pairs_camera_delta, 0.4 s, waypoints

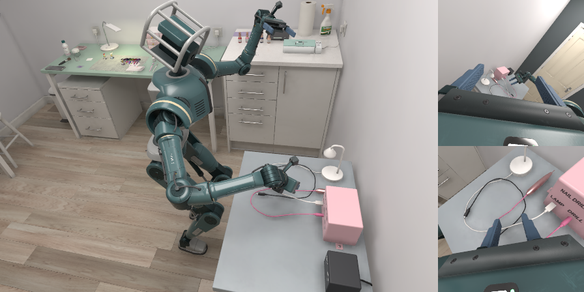R 277 145 1114, 52 22 83, 73 39 -56, 44. L 284 -510 1293, 32 65 -69, -91 2 -41, 110. Base. Camera 962, -7 -76 -65

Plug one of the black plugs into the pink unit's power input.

R: position x=-27 y=-12 z=+12 rotation rx=-3.4 ry=-25.0 rz=-20.1 | L: position x=+0 y=+0 z=+0 | base forward=+0 left=+0 turn_left=+0.0
